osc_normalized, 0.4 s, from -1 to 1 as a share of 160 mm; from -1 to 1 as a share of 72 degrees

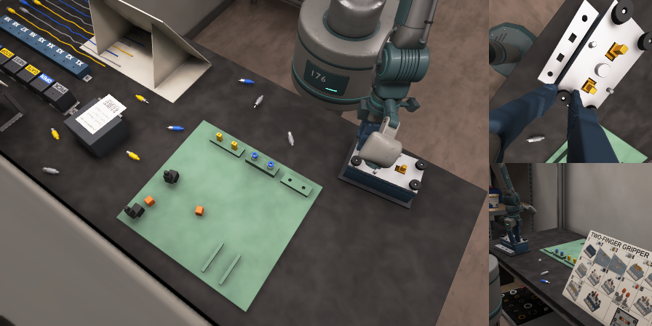R 408 204 83, 12 5 -99, 92 36 14, 24. Base. Camera 948 195 810, -41 -27 -87, -53 85 -1

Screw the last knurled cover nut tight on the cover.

[-0.002, -0.052, 0.000, -0.002, 0.008, -0.565, 1.00, 0.000, 0.000, 0.000]
